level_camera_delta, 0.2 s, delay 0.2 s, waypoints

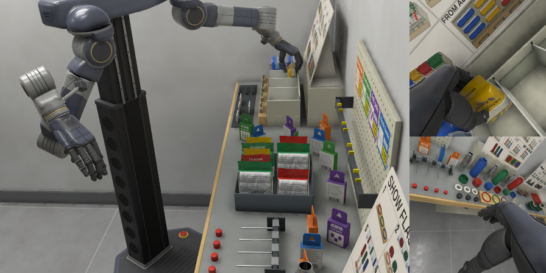R -350 600 995, -1 100 -1, 76 0 -64, 96, tips 15 -12 123, 21 106 124, 4 106 125, -13 107 122, -28 104 102. L 323 763 1965, 7 100 -1, -95 7 32, 31, tips 15 -24 125, 21 -70 125, 4 -70 126, -12 -70 121, -27 -73 109. Base. Camera 1708, -4 48 88, 100 9 0

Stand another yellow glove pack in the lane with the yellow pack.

R500500500501500500500t500500500 L500500500500500500501t500501500i500499500m500499500r500500500l500499500 B499500500
